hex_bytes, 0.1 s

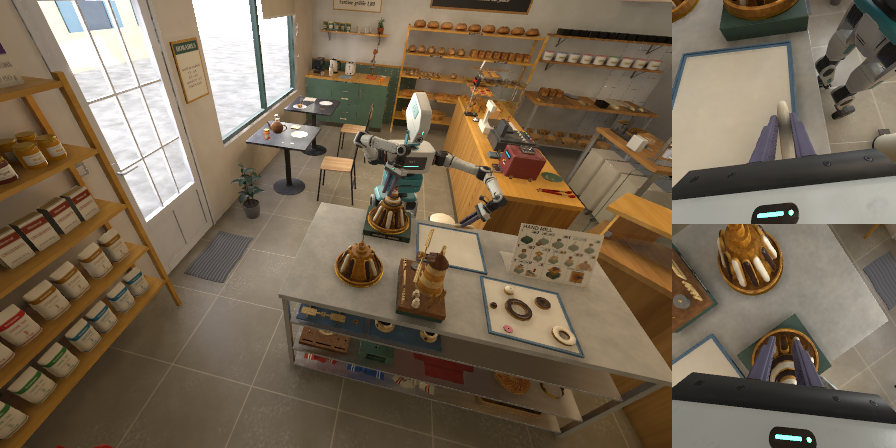R 341 887 1374, -21 97 -14, -55 0 83, 32. L 875 1117 1394, -58 81 9, 17 1 99, 23. Base. Camera 1202, 3 64 77, 100 -5 0

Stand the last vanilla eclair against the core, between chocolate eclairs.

800800800800800800C068627FF6B58066DF7F5D8F800800800
